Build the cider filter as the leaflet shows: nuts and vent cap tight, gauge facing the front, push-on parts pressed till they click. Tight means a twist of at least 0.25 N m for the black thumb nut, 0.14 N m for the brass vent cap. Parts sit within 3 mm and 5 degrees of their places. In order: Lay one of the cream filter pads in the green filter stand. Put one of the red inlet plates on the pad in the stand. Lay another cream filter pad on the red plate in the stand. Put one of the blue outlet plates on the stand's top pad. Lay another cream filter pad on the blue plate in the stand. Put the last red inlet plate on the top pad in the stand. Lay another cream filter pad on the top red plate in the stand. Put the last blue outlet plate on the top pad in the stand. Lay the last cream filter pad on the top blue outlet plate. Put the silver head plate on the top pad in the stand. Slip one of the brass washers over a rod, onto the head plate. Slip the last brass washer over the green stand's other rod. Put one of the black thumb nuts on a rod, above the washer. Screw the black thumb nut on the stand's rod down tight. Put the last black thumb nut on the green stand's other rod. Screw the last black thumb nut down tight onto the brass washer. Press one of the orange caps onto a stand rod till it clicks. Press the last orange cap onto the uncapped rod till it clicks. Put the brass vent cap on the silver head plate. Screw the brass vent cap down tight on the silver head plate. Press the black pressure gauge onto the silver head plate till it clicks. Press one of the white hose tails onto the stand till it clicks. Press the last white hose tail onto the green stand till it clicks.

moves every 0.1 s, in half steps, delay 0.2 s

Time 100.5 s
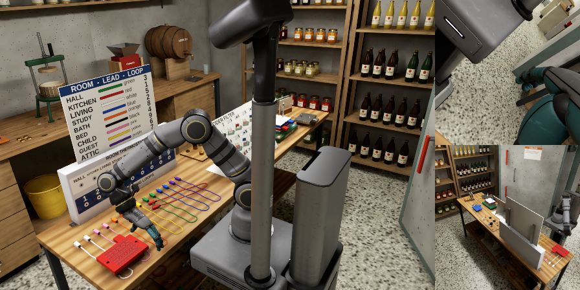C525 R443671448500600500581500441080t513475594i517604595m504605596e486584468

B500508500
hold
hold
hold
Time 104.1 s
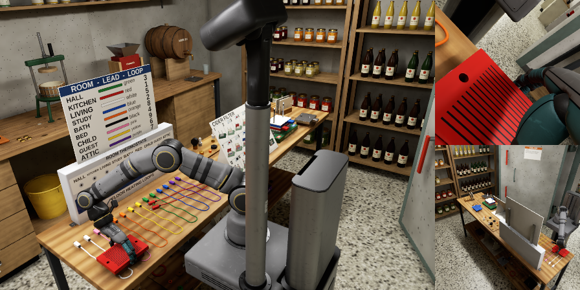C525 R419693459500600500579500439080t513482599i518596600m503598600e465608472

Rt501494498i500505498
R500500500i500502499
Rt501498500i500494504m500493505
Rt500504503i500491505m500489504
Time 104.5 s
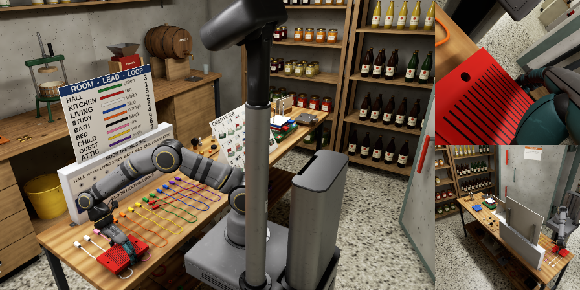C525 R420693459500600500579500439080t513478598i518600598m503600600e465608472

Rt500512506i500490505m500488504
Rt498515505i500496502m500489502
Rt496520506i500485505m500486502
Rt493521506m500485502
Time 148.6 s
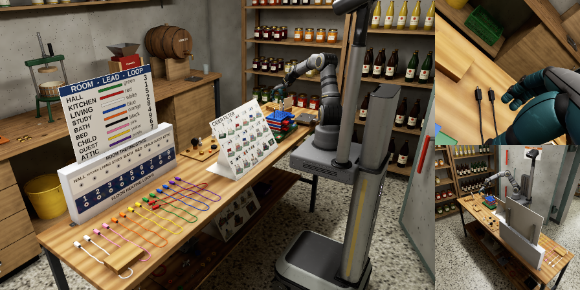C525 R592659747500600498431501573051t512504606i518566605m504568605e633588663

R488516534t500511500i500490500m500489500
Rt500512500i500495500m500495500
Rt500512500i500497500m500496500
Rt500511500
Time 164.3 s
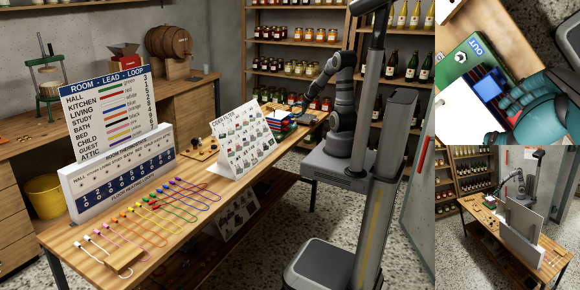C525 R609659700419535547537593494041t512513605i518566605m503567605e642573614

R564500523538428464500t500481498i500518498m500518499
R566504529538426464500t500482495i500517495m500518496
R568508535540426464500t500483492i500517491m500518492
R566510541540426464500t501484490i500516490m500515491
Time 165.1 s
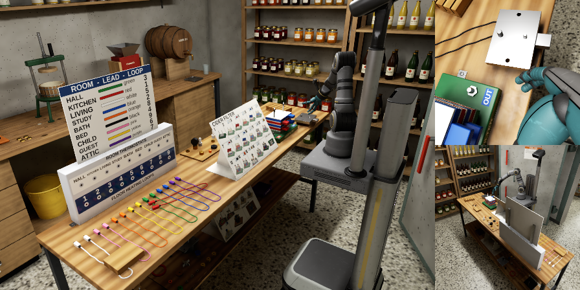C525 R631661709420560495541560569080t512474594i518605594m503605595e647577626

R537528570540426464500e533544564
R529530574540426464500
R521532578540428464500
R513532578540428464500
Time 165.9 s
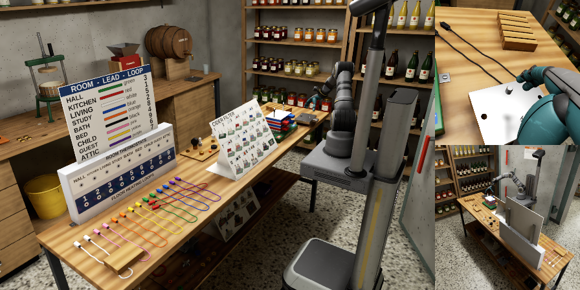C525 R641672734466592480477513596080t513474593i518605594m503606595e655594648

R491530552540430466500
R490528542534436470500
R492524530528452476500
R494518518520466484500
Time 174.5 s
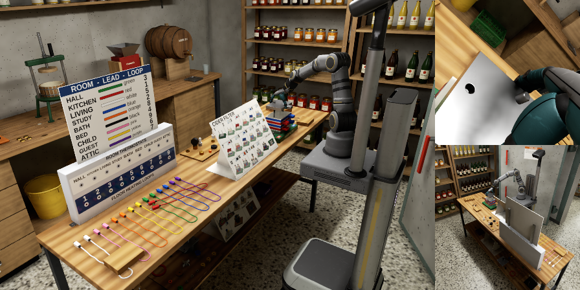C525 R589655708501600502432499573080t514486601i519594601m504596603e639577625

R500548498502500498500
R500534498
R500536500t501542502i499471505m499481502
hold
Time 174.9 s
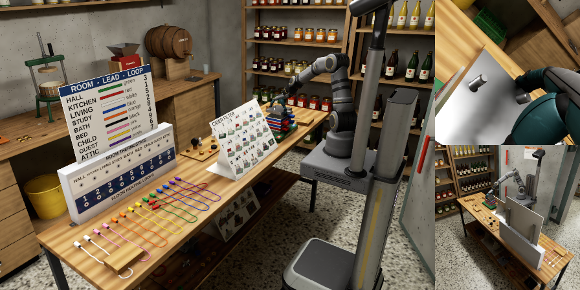C525 R589662708501600504432498573080t514485601i518594601m504596603e639578628

hold
R498534500
hold
hold
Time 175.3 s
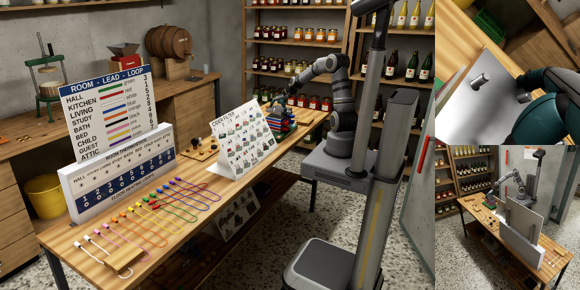C525 R589663708502600504432498573080t515486601i518595600m504597602e638578628

R498538500t501531504i499478506m500485503
Rt500510503i500493503m500495501
R498530500t500499500i500501500m500501500
R498500504t501498499i499500499m500500499
R502462500t500499499i499501499m500502499
R500454500t499499499i500502498m500502498
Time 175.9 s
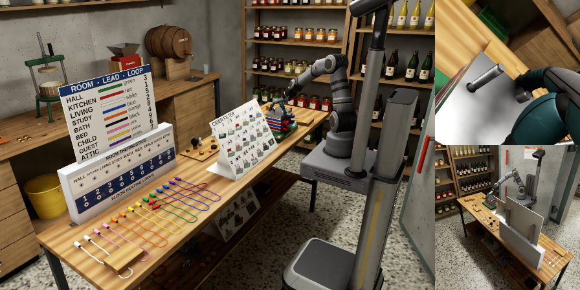C525 R589667708502600503431499573080t514483601i519597600m504598602e639579629

R500458500t500496497i500506496m500505496
R500468500t500491494i500508494m500506494
R502482500t498492495i500505497
Rt498495496m500502498
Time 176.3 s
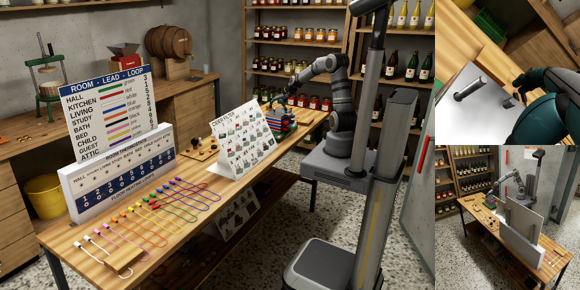C525 R589660708502600504432499573080t514481599i518600597m504602599e638577626

hold
hold
hold
Rt500501502i500498502m500499501
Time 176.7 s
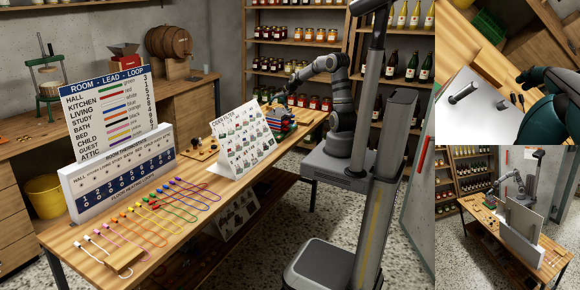C525 R589658708502600504432499573080t513474594i518604595m504605596e638577626

Rt500506504i501493505m500495503
Rt501510507i502489508m501490507
Rt502512507i502490507m501487508
Rt501510505i501490505m501489506
hold
Rt499503501
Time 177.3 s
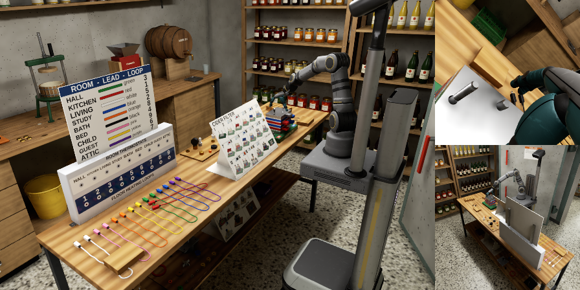C525 R589658708502600504432499573080t514484601i520594602m505594603e638577626

hold
hold
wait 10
R492490494t500506501i500496501m500497500
R484478482t500513501i500489501m500492500
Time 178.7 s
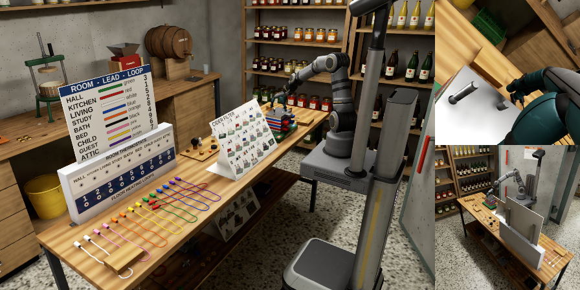C525 R589658708502600504432499573080t513489603i520589604m505590605e638577626

R466456460t500517501i500484501m500487500
R453440437t500514500i500487500m500487500
R437428411t500513500i500488500m500487500
R431426393t500513500i500488500m500488500
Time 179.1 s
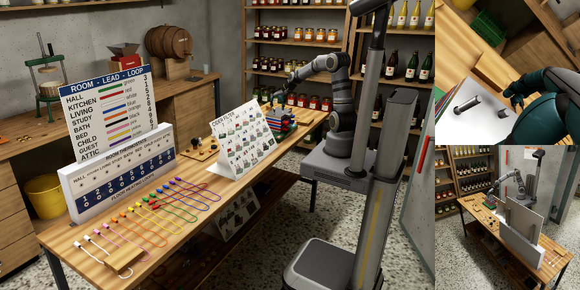C525 R585653702502600504432499573059t513505604i520574605m505578605e637575620

R431428381500498500500t500511500i500488500m500488500
R437430373t500504500i500495500m500489500
R449434367498490500500t500503500i500496500m500495500
R463438362498480500500t500502500m500496500
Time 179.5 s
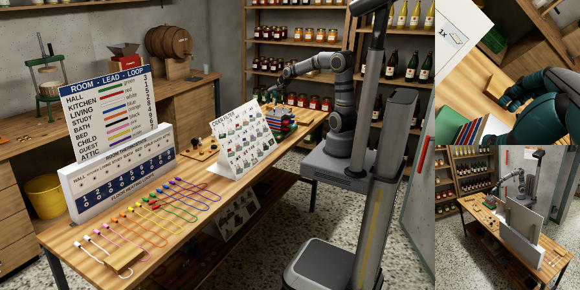C525 R574640683502600504431498573033t513517604i520562605m505564605e639571605

R483446362496462500500t500509498i500495499m500497499
R505454364496444500500t499500500i500499500m500499500
R531464374494430500500t500508498i500496499m500496499
R555472385494420500500t502518495i499490498m500491497e573520441
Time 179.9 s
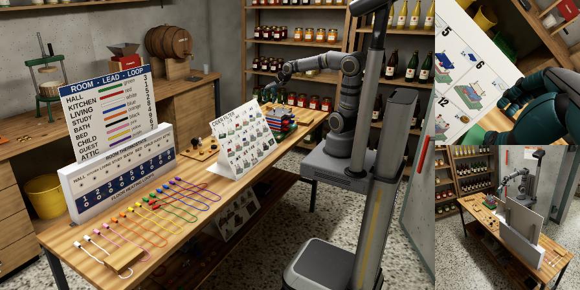C525 R570631659502600504420499559024t513522603i520558605m505560604e647572589

R575482401494414500500t500498501i500501501m500500501
R585492417494412500500
R583498433494416500500i501507501
R575500447496426500500
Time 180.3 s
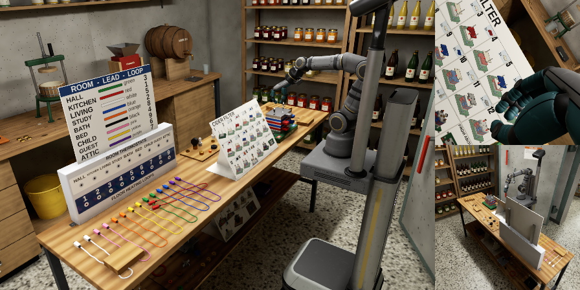C525 R582627641500600502401500516019t513525604i520557605m505557605e659576580

R554500461496442500500
R534500474496460500500
R516500488498478498500
hold
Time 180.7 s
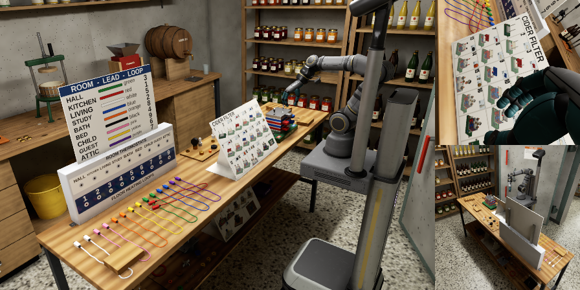C525 R592627633499600501402499480027t512519605i520560605m505559605e666578580

hold
hold
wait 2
R500500504
hold
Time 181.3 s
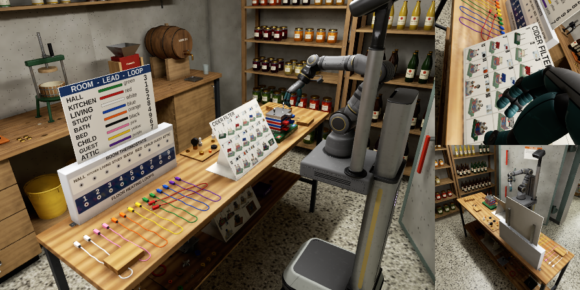C525 R593627632500600500403500476027t512519605i520560605m505559605e666578580

hold
R498500504
hold
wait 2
R500500502 B503501500
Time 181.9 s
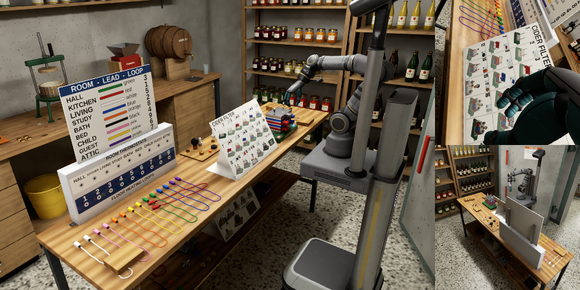C525 R593627632500600500403500476027t512519605i520560605m505559605e666578581

B512505500
B526511500
B540517500
B550521500
B556524500
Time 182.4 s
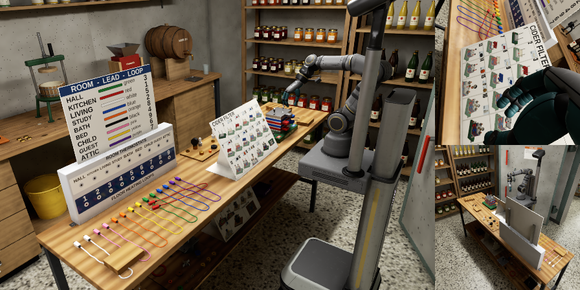C525 R587627634500600500403500476027t512519605i520560605m505559605e656577583

B559525499
B558524499
B553522500
B544518500
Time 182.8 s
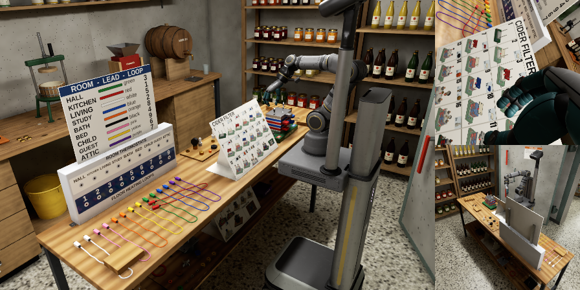C525 R562627640500600500403500476027t512519605i520560605m505559605e632578589

B533514500
B519508500
hold
hold
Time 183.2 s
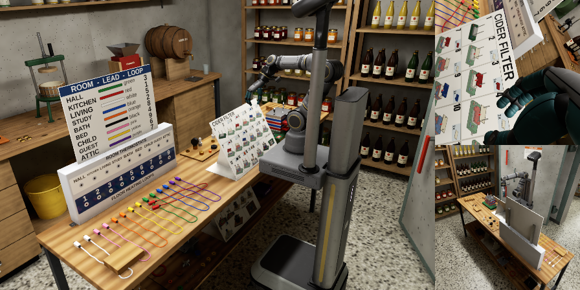C525 R546627644500600500403500476027t512519605i520560605m505559605e619578592

hold
hold
hold
R488498510
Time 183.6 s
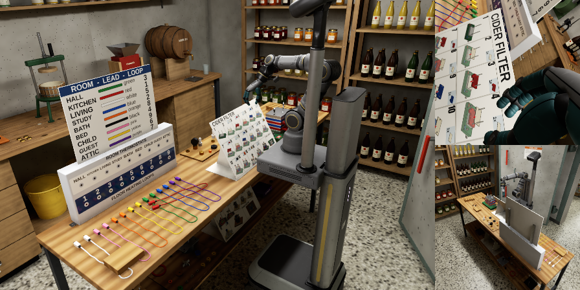C525 R545627644500600500403500476027t512519605i520560605m505559605e617578592

R476494522
R450494545
R425498565
R403518583
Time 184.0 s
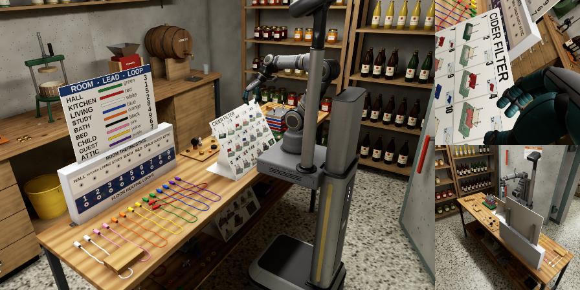C525 R542627646500600500403500476027t512519605i520560605m505559605e614576596

R389538591
R387564591
R389584585
R397602577
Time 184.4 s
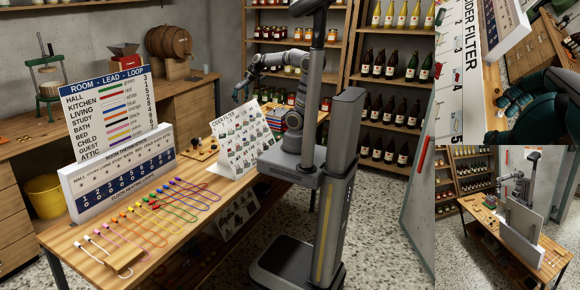C525 R526630659501600500403501476027t512519605i520560605m505559605e597571611

R405614571
R413622563
R419630557
R427638551
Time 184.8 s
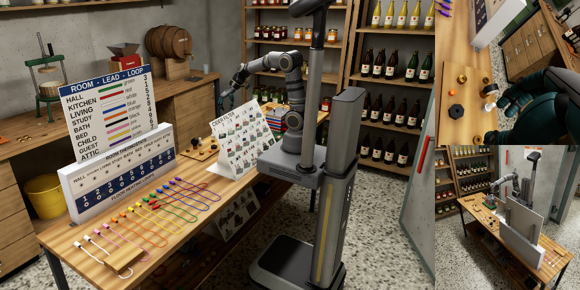C525 R509647672501600500403501476027t512519605i520560605m505559605e578575626

R434642545
R446640537
R456630530
R470602520
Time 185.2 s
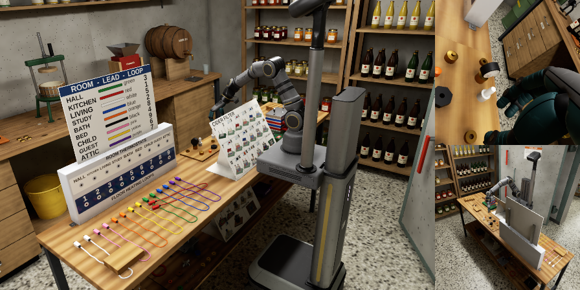C525 R496670680501600500403501476027t512519605i520560605m505559605e564586639

R482570512
R492536506
R498514502500500502500
R500504500
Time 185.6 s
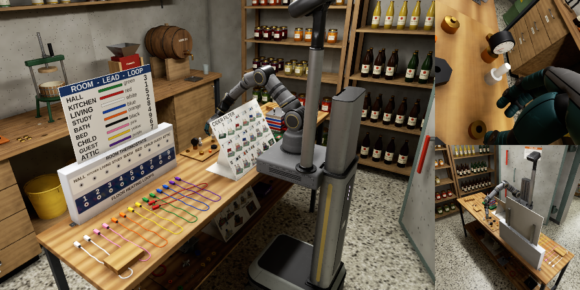C525 R491687683501600500403501476027t512519605i520560605m505559605e558595645

hold
hold
hold
hold
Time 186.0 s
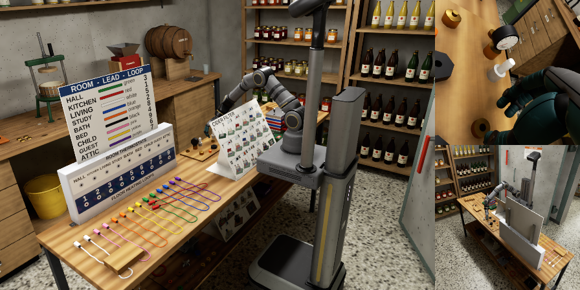C525 R491688683500600500403500476027t512519605i520560605m505559605e558595646

R502498500
hold
hold
R500498500
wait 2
R502508500
R502520500
R502534500
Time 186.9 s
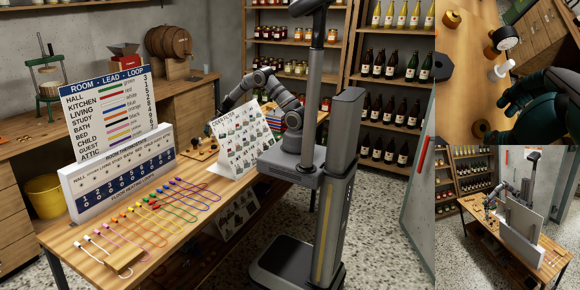C525 R491688683500600500403500476027t512519605i520560605m505559605e558595646

R502540502
R500536500
R500524500
R500512500
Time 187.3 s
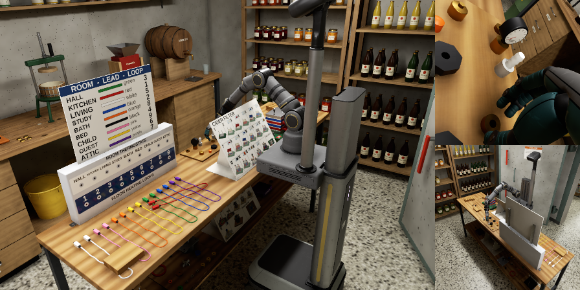C525 R491694683500600500403500476027t512519605i520560605m505559605e557598648

hold
hold
Rt500504500i500498500m500497500
Rt500506500i500496500m500495500
Ri500496500m500495500
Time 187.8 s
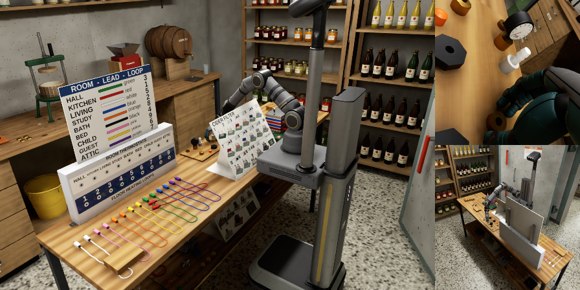C525 R491695683500600500403500476027t513519605i520560605m505559605e557598648

Rt500506500i500496500m500495500
Rt500506499i500496500m500495499
Rt500507499i500496500m500495499
Rt500503499i500496500m500499500
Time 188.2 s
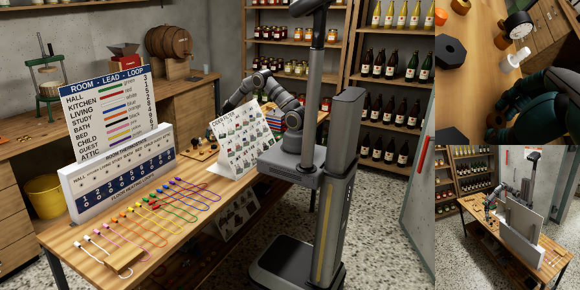C525 R491695683500600500403500476019t513522605i520555605m505553605e557598648

Ri500495500
Rt500506498i499499499m500498499
R500500500t501513497i499497499m500495498
R502490500t502519495i499495498m500492497
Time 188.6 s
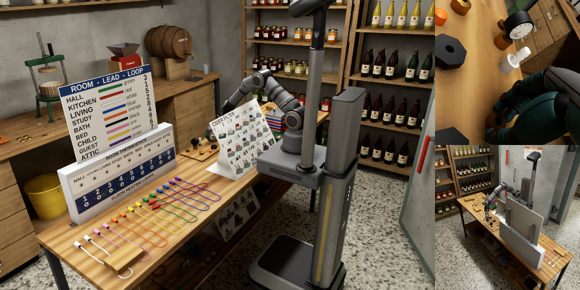C525 R491695683500600500403500476017t513522605i520552606m505552605e557598648

R504466502t502518495i499493498m500492497
R508438508t501516495i499491497
R520406518t500510497i499493498m500495498
R534384530
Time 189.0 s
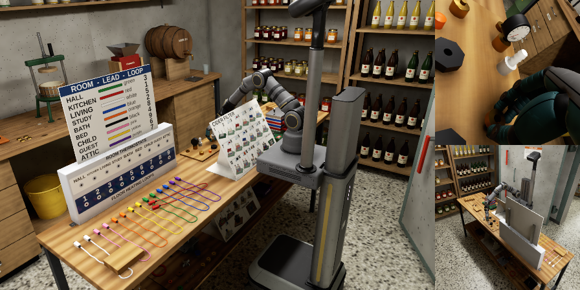C525 R492691684500600500403500476013t513526604i520553605m505550605e558596647

R558374543i498493498
R578378547t501512496i498492497
R599390549t502514495m499494497
R616404547t502516495i499491497m499493497
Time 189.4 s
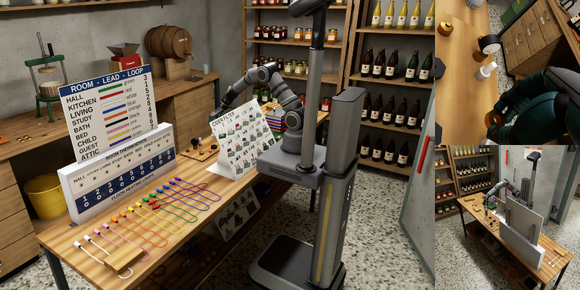C525 R500671690500600500403500476013t513526604i520553605m506550605e565588643

R632420541
R642432536
R650444528i498491497
R656454522
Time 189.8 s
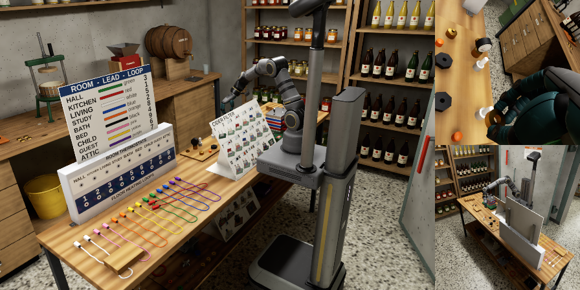C525 R520656697499600500403500476012t513526604i521553605m505549604e576581640

R660466514
R662474508
R660482502
R660490496498502498500
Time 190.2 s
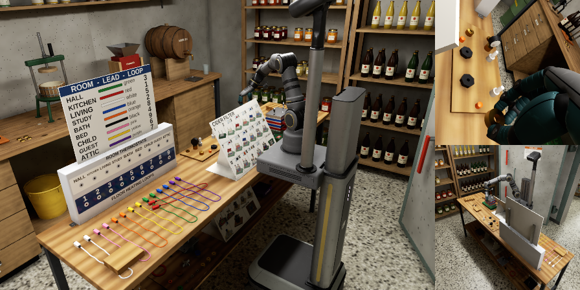C525 R547649700499600500403499476012t513526604i520553605m505549604e585577637

R652500492
R636508489
R604512491
R570512493e504502508
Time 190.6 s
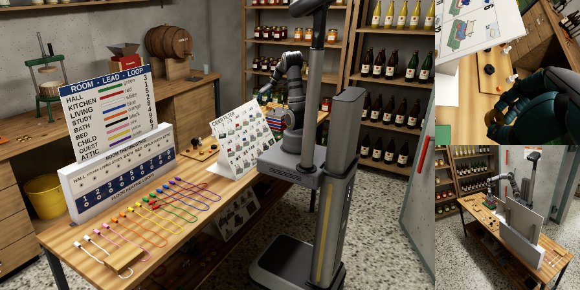C525 R572648699500600500403500477012t513526604i520553605m505549604e591576635

R536508496t501512496m501496498
R514504498t501510497i498492498m501497499
hold
hold
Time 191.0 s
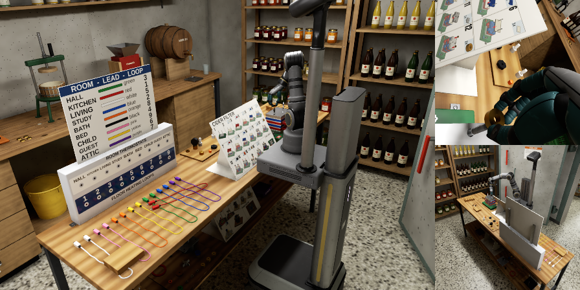C525 R582650698500600500403500477012t513526604i520553605m505549605e591576636

hold
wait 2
R498500502
hold
hold
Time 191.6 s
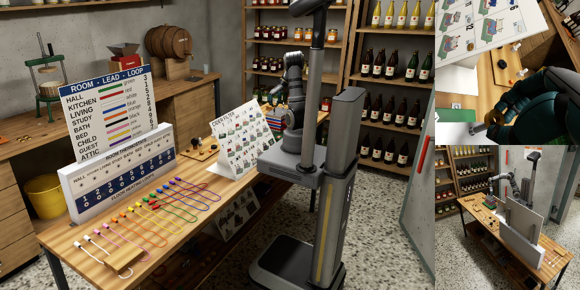C525 R582650699500600500403500477013t513526604i520553606m506550605e591576636

hold
R498502502498500502500
R498506504496500502500
R498508506494500504500
R498512506
R500512504
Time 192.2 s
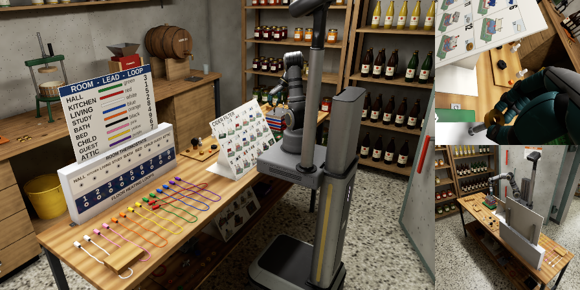C525 R581650699499600498403499477013t513526604i520553606m506550605e591576637

R500514502
R500514500
R498514500
R498514500
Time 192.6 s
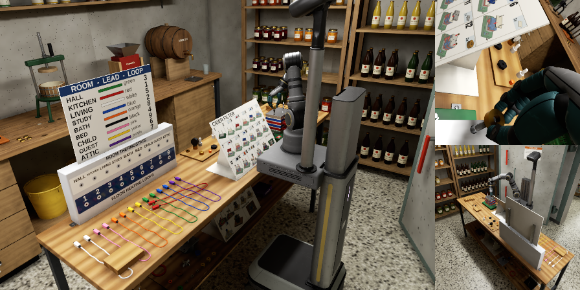C525 R581653699498600497403497477013t513526604i520553606m506550605e591578640

R498514500
R500514502
R500512502
R500512502
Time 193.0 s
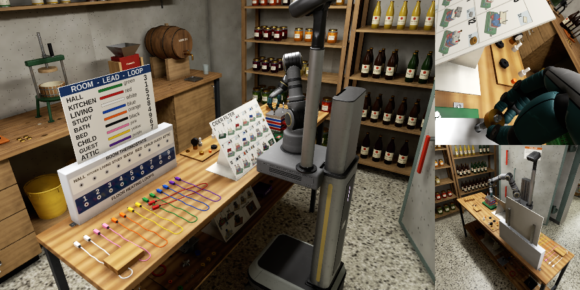C525 R581655699498600497403497477013t513526604i520553606m506550605e591578640

R498512500
R498514500
R498514500
R500514500
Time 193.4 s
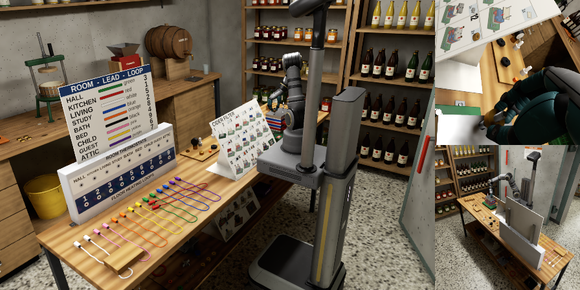C525 R581657699498600497403497477013t513526604i520553606m506550605e591578641

R500514500
R500514502
R498514502
R498514500t500510497i499492497
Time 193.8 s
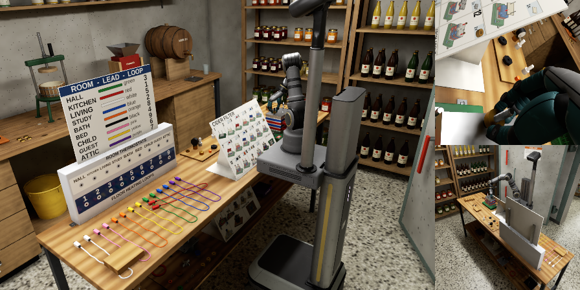C525 R581660699498600497403497477013t513526604i520553606m506550605e590579642

R498512500
R498510500
R500506502
hold
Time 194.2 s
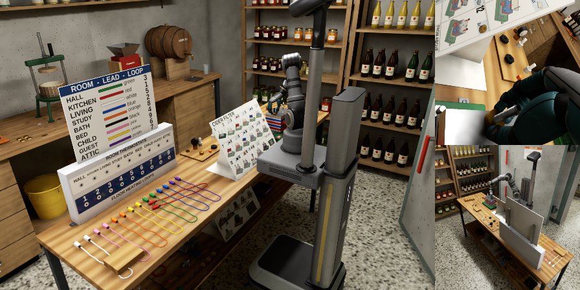C525 R581662699498600497403497477013t513525604i520552605m506549605e590579643

R498500502t501512497m499496498
Rt501514496i499491497m499495498
hold
Rm500496498
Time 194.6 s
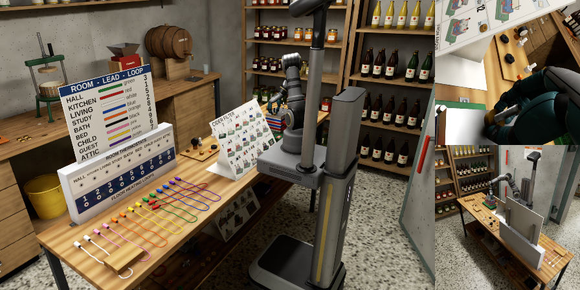C525 R581662699498600497403498477013t513525604i520553605m505549605e590579643

hold
hold
Rt501513496i498492497
R500498502t500506499i499496499m500498500
R500494500t500499500i500501500m500500501
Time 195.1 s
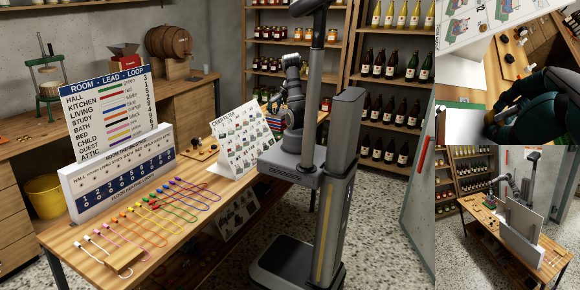C525 R581662699498600497403498477012t513526604i521552605m505549604e590579643

R500486500m500501500
R498472500t500499500i500502500m500502500
R490446500500508500500t500498500i500502500m500503499
R476422500500516500500t500497500i500503500m500504500
